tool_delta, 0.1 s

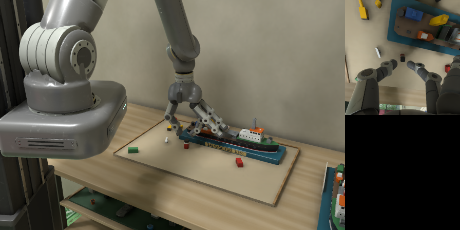R 52 490 1039, 6 100 -1, 94 -6 -33, 24, tips 0 -26 176, 30 125 157, 0 22 178, -30 124 157. Base. Camera 567, 0 39 92, 100 -1 0

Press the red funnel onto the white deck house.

R500500502500500500501t500500500i500500500m500502500r500501499 B500500500
